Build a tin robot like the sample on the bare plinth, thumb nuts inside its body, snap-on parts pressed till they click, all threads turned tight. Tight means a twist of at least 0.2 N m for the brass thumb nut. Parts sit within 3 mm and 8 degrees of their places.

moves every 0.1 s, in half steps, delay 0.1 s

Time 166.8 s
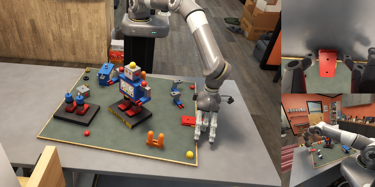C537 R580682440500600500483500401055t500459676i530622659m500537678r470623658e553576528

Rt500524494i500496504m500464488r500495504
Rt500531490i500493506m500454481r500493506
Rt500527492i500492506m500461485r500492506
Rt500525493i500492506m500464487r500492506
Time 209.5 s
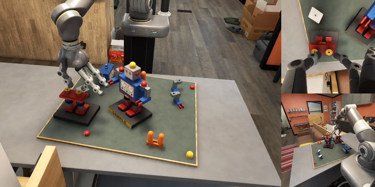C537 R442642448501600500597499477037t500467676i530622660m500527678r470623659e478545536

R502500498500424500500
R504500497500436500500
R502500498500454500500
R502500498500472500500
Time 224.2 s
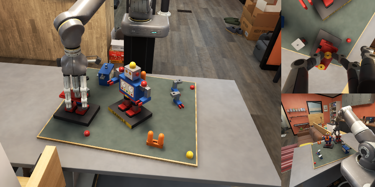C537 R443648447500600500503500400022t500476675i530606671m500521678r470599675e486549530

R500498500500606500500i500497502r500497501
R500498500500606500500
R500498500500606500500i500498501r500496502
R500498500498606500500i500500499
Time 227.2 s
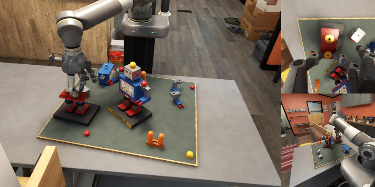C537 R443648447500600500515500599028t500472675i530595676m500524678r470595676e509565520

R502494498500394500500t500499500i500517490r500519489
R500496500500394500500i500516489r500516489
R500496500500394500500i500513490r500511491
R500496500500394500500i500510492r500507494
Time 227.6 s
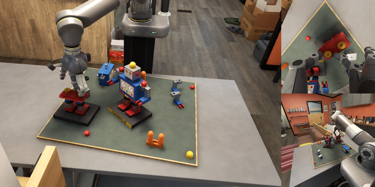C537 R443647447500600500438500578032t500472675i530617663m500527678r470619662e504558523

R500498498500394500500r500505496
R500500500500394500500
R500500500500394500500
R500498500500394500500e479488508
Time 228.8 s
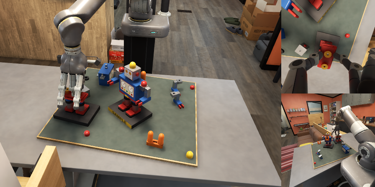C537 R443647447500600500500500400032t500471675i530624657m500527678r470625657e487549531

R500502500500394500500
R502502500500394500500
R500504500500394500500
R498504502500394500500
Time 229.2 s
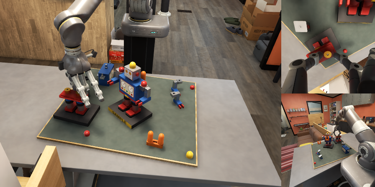C537 R443647447500600500574500432032t500471675i530624657m500527678r470625657e482548533

R498504502500394500500
R500504500500402500500
R500502500500440500500
hold
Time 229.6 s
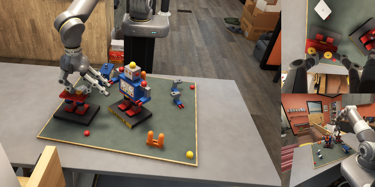C537 R443648447500600500600500501032t500472675i530624657m500527678r470625657e476548535

hold
R502500500
hold
hold
hold
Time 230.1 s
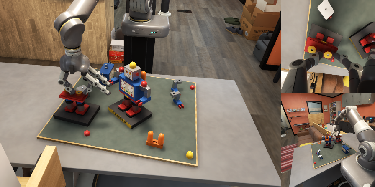C537 R443648447500600500600500504032t500472675i530624657m500527678r470625657e476548535

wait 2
Rt500504500m500496500
hold
Rm500496500
Rt500504500m500496500
Rt500504500m500496500
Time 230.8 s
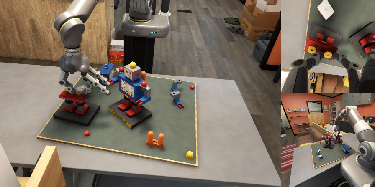C537 R443648447500600500600500504025t500475675i530624657m500523678r470625657e476548535

Rt500499500m500496500
Rt500501500m500498500
Rt500504498i500498502m500493497r500497502
Rt500509497i500493506m500488495r500493506
Rt500510497i500492506m500487495r500493506
Ri500492507r500492506
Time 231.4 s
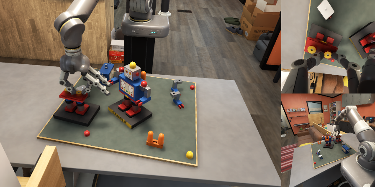C537 R443648447500600500600500504020t500476675i530622659m500520677r470622659e476548535

Ri500492506r500492506
Ri500492506m500487495r500492506
Ri500492505r500492505
Ri500492505r500492505
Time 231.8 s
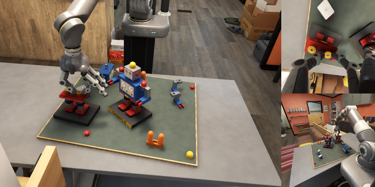C537 R443648447500600500600500504019t500477675i530612667m500520677r470612667e476548535

Ri500493504r500492505
Ri500493504r500492505
R500500500500522500500e511500494
R500500500500564500500i500495502r500497501
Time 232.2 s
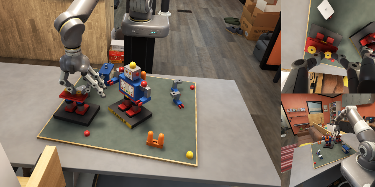C537 R443648447500600500600500504019t500477675i530603673m500520677r470603673e476548535

R500500500500594500500
R500500500500606500500i500497501r500499500
R500500500500608500500i500496502r500497501
R500500500500608500500r500496502
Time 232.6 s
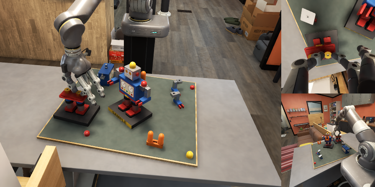C537 R443648447500600500583500444019t500477675i530598675m500520677r470599674e480548533

R500500500500608498500
R500500500500606498500
R500500500500606500500
R500500500500608500500
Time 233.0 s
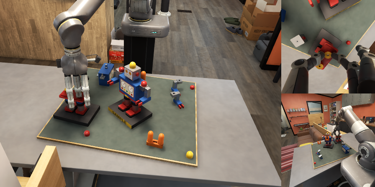C537 R443648447501600500515500401019t500477675i530595677m500520677r470596676e485549531

R500500500500608500500
R500500500500606500500e532510487
R500500500500606500500
R500500500500608500500
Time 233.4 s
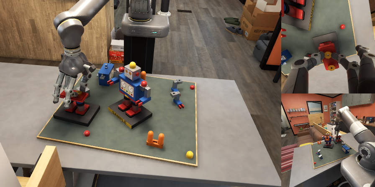C537 R443648447500600500437500423019t500477675i530595677m500520677r470595676e491551528

R500500500500608500500
R500500500500606500500
R500500500500606500500
R500500500500608500500
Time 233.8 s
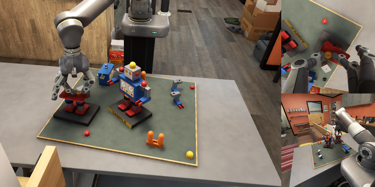C537 R443648447500600500400500494019t500477675i530595677m500520677r470595676e497553526

R500498500500608502500
R500500500500606502500
R500500500500608500500
R500498500500608500500e526528486
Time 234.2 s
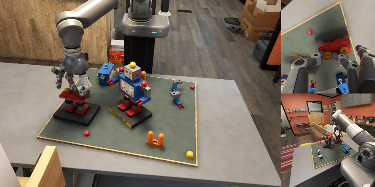C537 R443648447500600500428500570019t500477675i530595677m500520677r470595676e502557523

R500500500500606500500
R500500500500606500500
R500500500500608500500
R500500500500608500500
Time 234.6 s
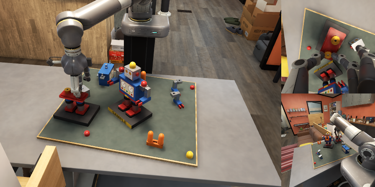C537 R443648447500600500503500600019t500477675i530595677m500520677r470595676e508563520

R500500502500586500500
R500500500500542500500
hold
hold
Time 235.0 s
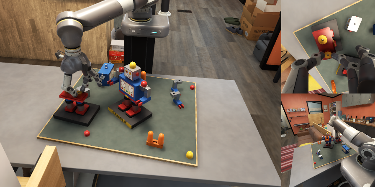C537 R443648447500600500560500580019t500477675i530595677m500520677r470595676e511568519

R500498500t500507498m500489497r500499500
Rt500503499m500496499
R500496500t500499500m500501500r500501500
R500496502502492500500t500498500m500502500r500501500
R500496502500454500500t500496500m500503500
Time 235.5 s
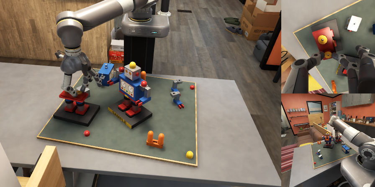C537 R443648447500600500559500581021t500477675i530595677m500521678r470595676e510567519

R498498500500414500500t500496500m500504500
R498498500500396500500i500502499r500502499e483476509
R498496498500394500500t500498500i500516491m500503500r500515492
R502496498500392500500t500498500i500517491r500521487
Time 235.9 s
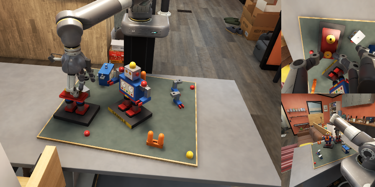C537 R443647447500600500508500600028t500473676i530595677m500525678r470596676e508563520

R500494500500392500500i500516490r500520487
R500496500500394500500i500516489m500501500r500513490
R500498500500394500500i500513490r500510492
R500498500500394500500i500510492
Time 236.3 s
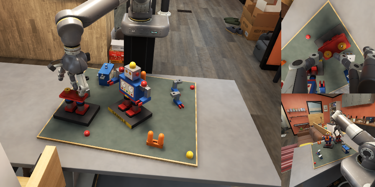C537 R443647447500600500432500573032t500471676i530615665m500526678r470618663e503557523

R500498500500394500500r500504496
R500500500500394498500i500503497r500502498
R500500500500392498500
R500500500500392500500
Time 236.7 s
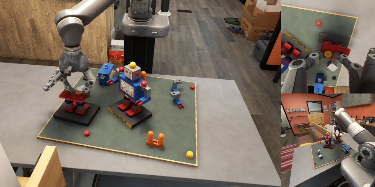C537 R443647447500600500400500500032t500471676i530623658m500527678r470624658e497553526

R500498500500394500500i500503497e481492509
R502498500500394500500
R502500500500394500500
R498500500500394500500
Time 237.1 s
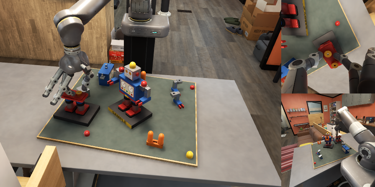C537 R443647447500600500433500426032t500471676i530622660m500527678r470625657e492550528

R500502502500394500500
R500502500500394500500
R500502500500394500500
R500502500500394500500
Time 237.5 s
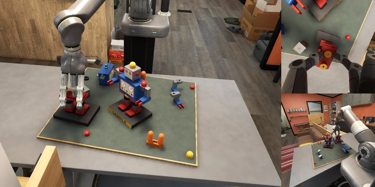C537 R443647447500600500509500400032t500471676i530622659m500527678r470625657e486548531

R500504502500392500500
R500504502500392500500
R500504500500394500500
R500504500500394500500
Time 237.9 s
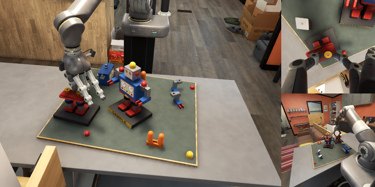C537 R443648447500600500580500440032t500471676i530622659m500527678r470625657e480547533

R500504500500402500500
R500502500500440500500
R500500500500480500500
hold
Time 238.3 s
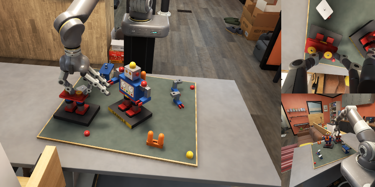C537 R443648447500600500600500503032t500471676i530622659m500527678r470625657e476548535

hold
hold
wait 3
Rt500504500i500503497m500495500
hold
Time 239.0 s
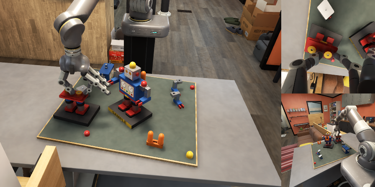C537 R443648447500600500600500504032t500471676i530622659m500527678r470625657e476548535

Rt500504500m500495500
Rt500504500i500503497m500495500
Rt500504500m500495500
Rt500499500m500499500
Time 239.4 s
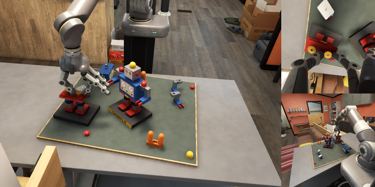C537 R443648447500600500600500504022t500476676i530621660m500521678r470625657e476548535

Rt500503499i500502498m500494498r500498502
Rt500507497i500499501m500489495r500493506
Rt500509497i500495504m500485494r500493506
Ri500493506m500486495r500492506
Rt500509497i500492506r500492506
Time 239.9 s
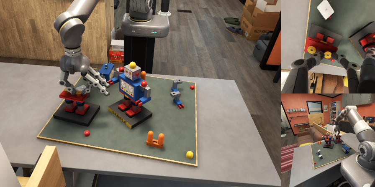C537 R443648447500600500600500504020t500476675i530617663m500520678r470619662e476548535

Ri500493505r500492506
Ri500495503r500492505
Rr500492505
Ri500501499r500492505
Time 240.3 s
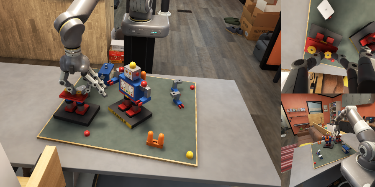C537 R443648447500600500600500504020t500477675i530606672m500520678r470609669e476548535

Rr500492505
Rr500492505
R500500500500524500500
R500500500500568500500
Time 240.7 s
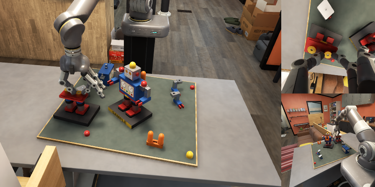C537 R443648447500600500600500501020t500477675i530603673m500520678r470600674e476548535

R500500500500598500500
R500500500500606500500e530502487
R500500500500606500500
R500498500500608500500
